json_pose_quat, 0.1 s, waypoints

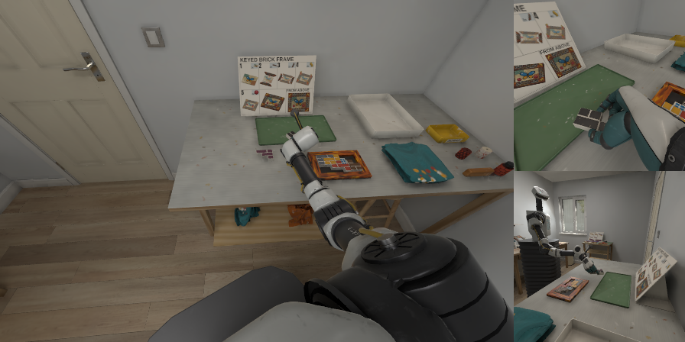R 596 -540 72, 63 7 -77, 10 -99 0, 20, tips 15 22 124, 15 70 125, 6 45 63, -10 42 56, -22 42 51. Base. Camera 73 -42 663, 56 -31 -77, -48 -88 1
{"arm": {"position": [0.596, -0.540, 0.072], "rotation": [0.018, -0.940, -0.048, -0.338], "gripper": 0.020, "thumb": [0.015, 0.022, 0.124], "index": [0.015, 0.070, 0.125], "middle": [0.006, 0.045, 0.063], "ring": [-0.010, 0.042, 0.056], "little": [-0.022, 0.042, 0.051]}, "base": [0.000, 0.000, 0.000]}

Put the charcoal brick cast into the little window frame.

{"arm": {"position": [0.564, -0.556, 0.072], "rotation": [0.080, -0.916, -0.212, -0.330], "gripper": 0.005, "thumb": [0.017, 0.043, 0.119], "index": [0.018, 0.050, 0.119], "ring": [-0.010, 0.041, 0.058], "little": [-0.021, 0.042, 0.051]}}
